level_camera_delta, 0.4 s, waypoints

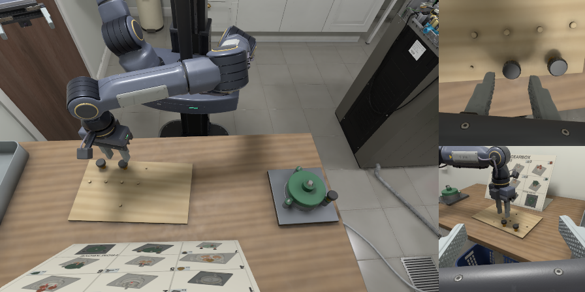R -522 412 669, 58 12 -81, -81 -4 -59, 110. L -258 603 373, 1 100 0, -98 1 19, 40. Base. Camera 1543, 4 82 57, 100 -5 0

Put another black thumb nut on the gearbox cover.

R500500500500500500500 L501535501499495500500 B500500500
